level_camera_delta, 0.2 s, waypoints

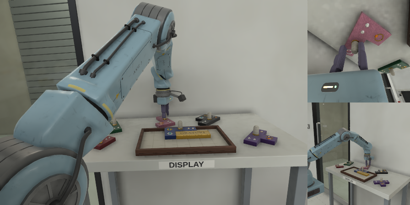R 33 246 787, 0 100 0, -39 0 -92, 31. Camera 284, -1 23 97, 100 6 0

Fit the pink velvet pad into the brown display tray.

R501503501500500500480
